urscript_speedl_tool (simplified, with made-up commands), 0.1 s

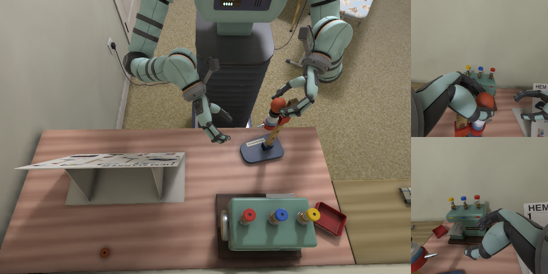R 66 521 298, 78 61 -15, -21 2 -98, 45, tips 13 10 105, 20 68 105, 6 68 105. L 199 460 331, -76 61 -23, -31 -2 95, 30, tips 13 -13 104, 20 -55 105, 6 -56 105. Base. Camera 757, 1 89 46, 100 -1 0

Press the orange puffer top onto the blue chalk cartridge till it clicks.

right: speedl(in_tool([0.000, 0.000, 0.000, 0.00, 0.00, 0.00]), a=5)
right: rq_move(110)
right: set_thumb([0.000, 0.000, 0.000])
right: set_index([0.000, 0.000, 0.000])
right: set_middle([0.000, 0.000, 0.000])
left: speedl(in_tool([-0.020, -0.002, 0.015, 0.00, 0.00, 0.00]), a=5)
left: rq_move(206)
left: set_thumb([0.000, 0.000, 0.000])
left: set_index([0.000, 0.000, 0.000])
left: set_middle([0.000, 0.000, 0.000])
set_base([0.000, 0.000, 0.00])
